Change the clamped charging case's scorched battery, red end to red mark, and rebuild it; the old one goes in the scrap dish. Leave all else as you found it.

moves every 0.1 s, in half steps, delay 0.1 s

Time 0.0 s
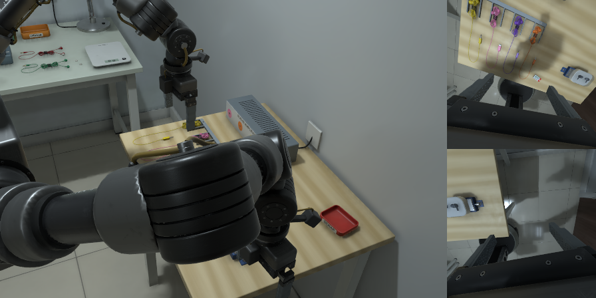C538 R527670374500600500553500415110e500571327 L481655487500600500553500415110e421557499

hold
B500500504
B500500514
B500500528
R499498504 L498500503 B500500541
L497500505 B500500554
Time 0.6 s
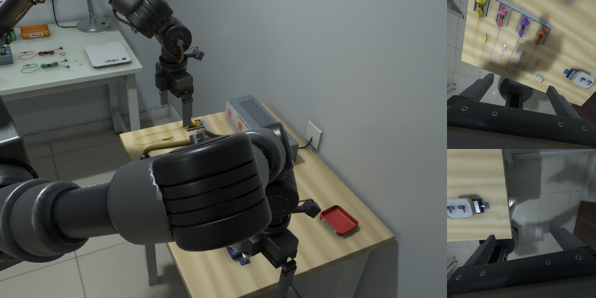C538 R529670384500600500559500419110e505571335 L476654493500600500559500419110e415557502

R499498504 B500500564
R498500503 L498500503 B500500571
R499500502 B500500577
R499500502 B500500580
B500500578
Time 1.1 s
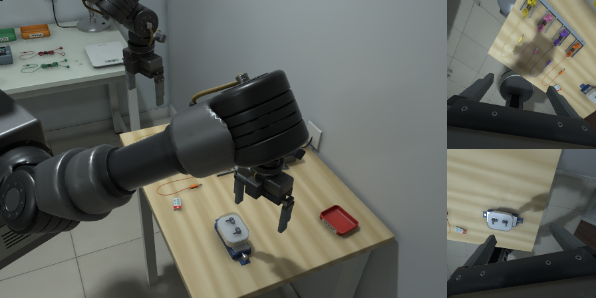C538 R529670425500600500578500437110e519571371 L450655516500600500578500437110e389557508

B500500576
B500500569
B500500562
B500500550
B500500540
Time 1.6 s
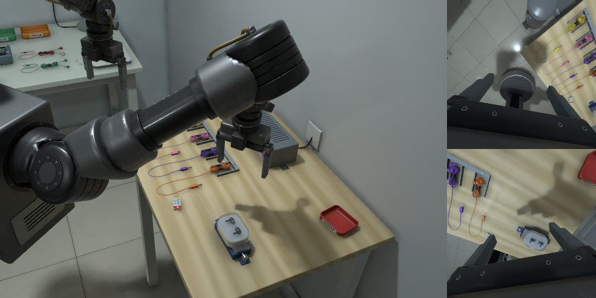C538 R520670460500600500590500457110e523571405 L421655531500600500590500457110e364557508

R501500496 B500500526
B500500512
R503500495 L504498498
hold
hold
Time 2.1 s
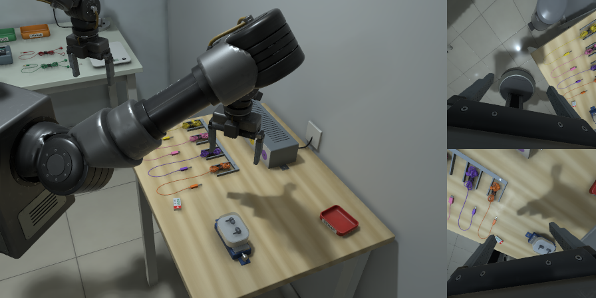C538 R518670467500600500592500462110e523571412 L416654532500600500592500461110e360557507

hold
hold
R499502487500494500470
R499504468500488500500
R499508440500472500500
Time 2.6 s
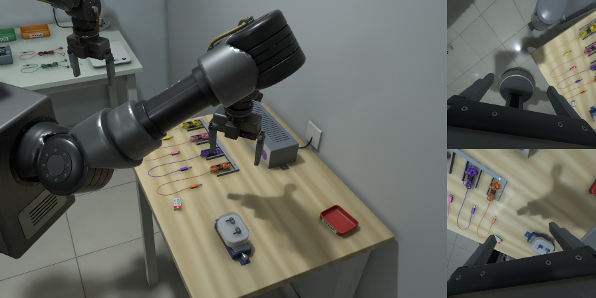C538 R518671464500600500594500465099e524571410 L416654532500600500592500461110e360557508

R499510418500456500500
R498514398500440500500
R498518391500430500500
R498528388498426499500
R498538395498430499500
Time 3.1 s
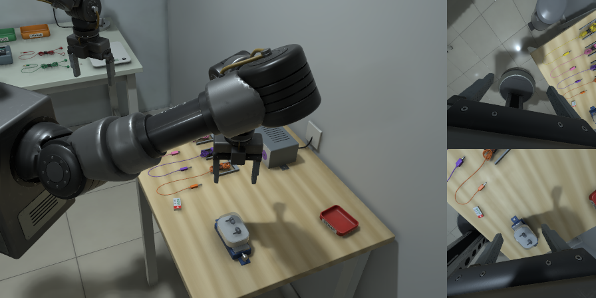C538 R517675441500600501599500512080e528578386 L416654532500600500592500461110e360557508

R497548421498444499500
R497552450497460501500
R499546476497478501500
R501534491
R501522498
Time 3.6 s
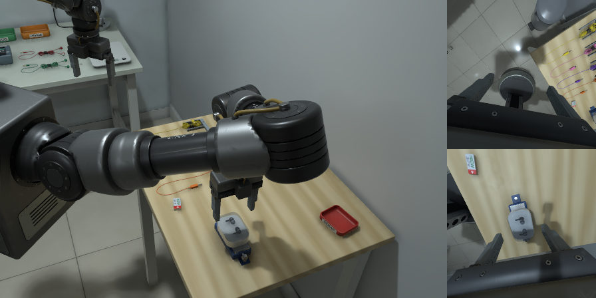C538 R517685430500600500591500542080e531591377 L416654532500600500592500461110e360557507

R500512500
hold
hold
hold
R501512496501500498504
R501524491501502498500
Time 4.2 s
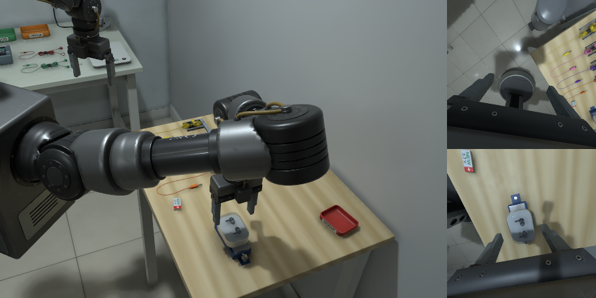C538 R517688430500600500591500541080e532592377 L416654532500600500592500461110e360557507

R501544491
R501552496
R500550500
R499536502
R500520500
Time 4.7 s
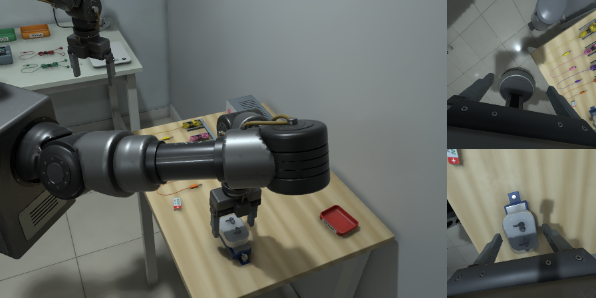C538 R517698429500600500591500541084e534598379 L416654532500600500592500461110e360557507

R500510500
hold
hold
hold
R498498499500498500462
hold
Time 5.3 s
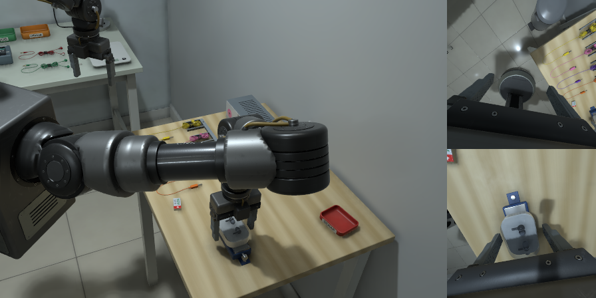C538 R517699429500600500591499541084e534599379 L416654532500600500592500461110e360557507

R498498499
hold
hold
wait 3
R500492500
R500484500
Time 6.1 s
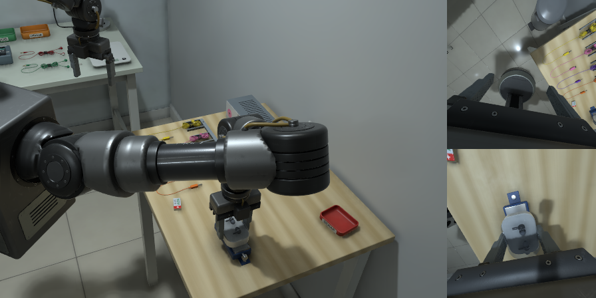C538 R517699429501600500591499541059e534599379 L416654532500600500592500461110e360557507

R500474500
R497470501e496494488
R498468499e496490485
R502466504
R517476518
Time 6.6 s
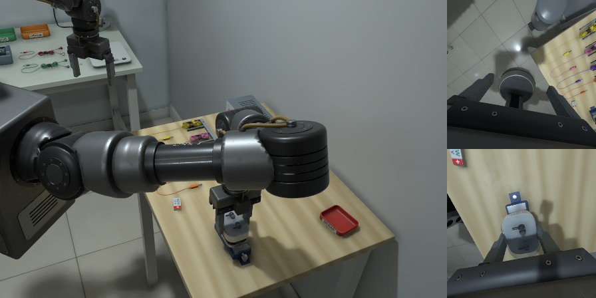C538 R517693429501600501591499541059e533597376 L416654532500600500592500461110e360557507

R533488541
R549498559
R559502570
R559516573
R554530567
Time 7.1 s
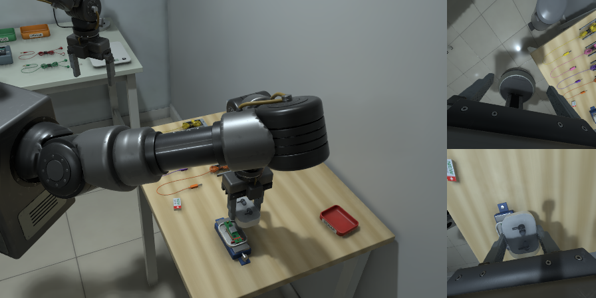C538 R527691440500600500591500541059e533590390 L416654532500600500592500461110e360557507

R540548551
R524556528
R511554509
R503542502
R500530500
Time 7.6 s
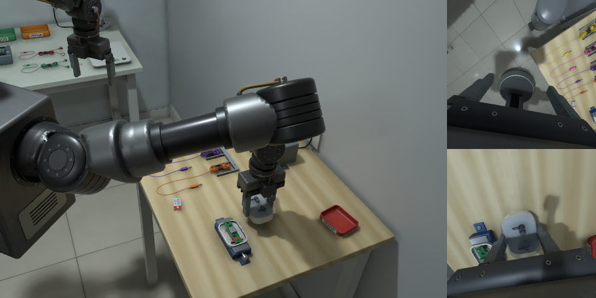C538 R534703449500600500591500541059e535594401 L416654532500600500592500461110e360557507

R498520499
R498510499
R498506499
R500502500
hold
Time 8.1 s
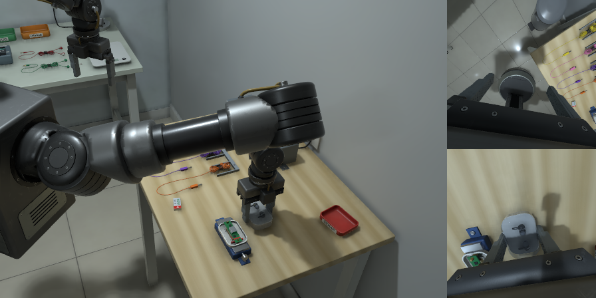C538 R534706449500600500591499541059e535596402 L416654532500600500592500461110e360557507

hold
R500502500500500500515
hold
hold
hold
R500496500
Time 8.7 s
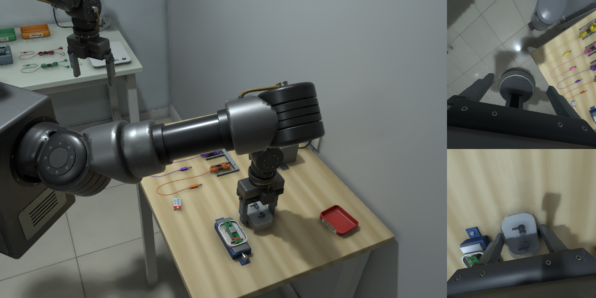C538 R534707449500600500591500541074e535596403 L416654532500600500592500461110e360557508

R498484499
R498468499
R494452494
R487442484
R468444462
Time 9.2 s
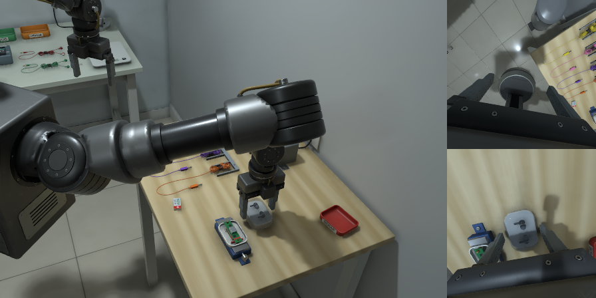C538 R533699447500600500591499541074e534592398 L416654532500600500592500461110e360557507

R451456441
R439476426
R437492425
R445506435499500502500
R457516450e503540452
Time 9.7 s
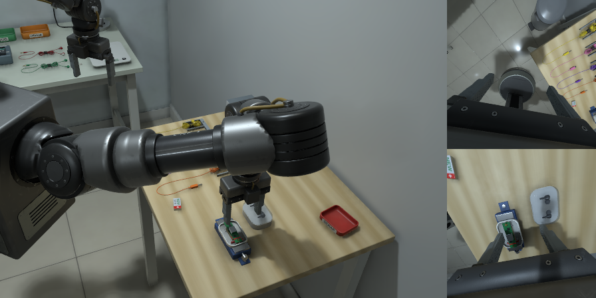C538 R520693432501600501591499541074e533595380 L416654532500600500592500461110e360557508

R476522472
R491526489
R499520497
R500512500
R499504502
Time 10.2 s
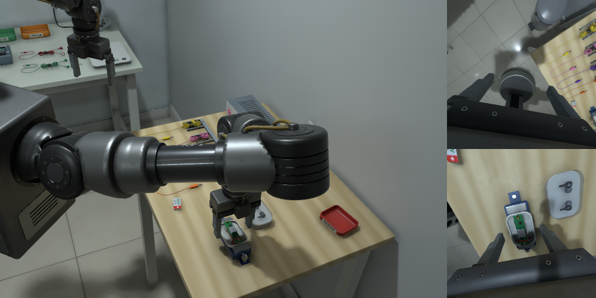C538 R517698428500600500591500541074e534600378 L416654532500600500592500461110e360557507

hold
hold
hold
R500500500500500500460
R500500500500500500460
R500500500500500500460
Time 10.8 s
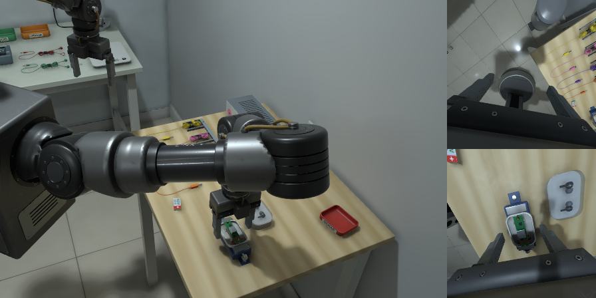C538 R517698429500600500591500541062e534600378 L416654532500600500592500461110e360557507

R500500500500500500460
R500500500500500500469
hold
hold
hold
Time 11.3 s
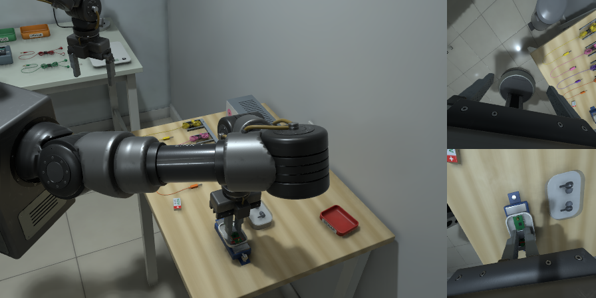C538 R517698429500600500591500541013e534600378 L416654532500600500592500461110e360557507

R500492500
R500478500500500500496
R510470499500500500504
R528472497
R555482493e490482479
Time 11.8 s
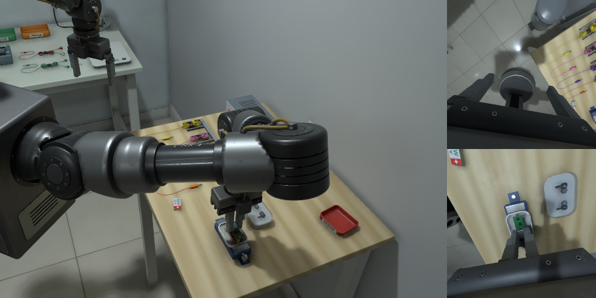C538 R519694428500600500591500541013e533599375 L416654532500600500592500461110e360557507

R579492493e491482482
R594502493
R595516494
R578530494
R554546495
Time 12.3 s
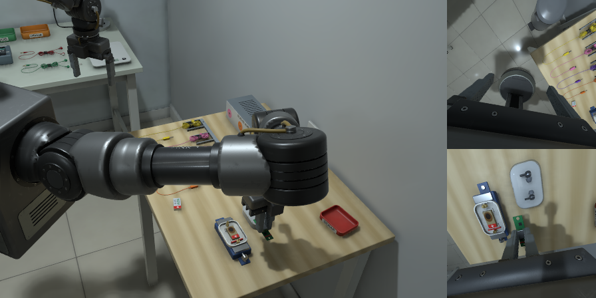C538 R539696427499600500591501541013e533599373 L416654532500600500592500461110e360557507

R527550499
R512548501
R503536499
R500526500
R498516499
